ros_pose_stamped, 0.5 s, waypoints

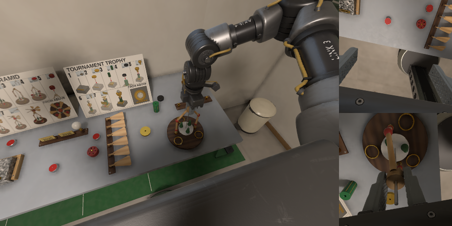R 458 -221 984, 0 0 -100, -100 -1 0, 25. L 471 423 1250, 0 0 -100, 0 -100 0, 110. Base. Head -17 54. Camera 119 -21 1490, 56 -17 -81, -30 -96 0
right_pose: {position: {x: 0.4581, y: -0.2206, z: 0.9835}, orientation: {x: 0.709, y: -0.705, z: 0.000, w: 0.002}}
right_gripper: {position: 0.0248}
left_pose: {position: {x: 0.4711, y: 0.4232, z: 1.2495}, orientation: {x: 1.000, y: 0.000, z: 0.000, w: 0.000}}
left_gripper: {position: 0.1100}
base: {forward: 0.0000, left: 0.0000, turn_left: 0.000}
head: {pan: -0.300, tilt: 0.950}

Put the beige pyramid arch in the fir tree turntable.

right_pose: {position: {x: 0.4587, y: -0.2206, z: 0.9707}, orientation: {x: 0.709, y: -0.705, z: 0.000, w: 0.002}}
right_gripper: {position: 0.0002}
left_pose: {position: {x: 0.4713, y: 0.4232, z: 1.2495}, orientation: {x: 1.000, y: 0.000, z: 0.000, w: 0.000}}
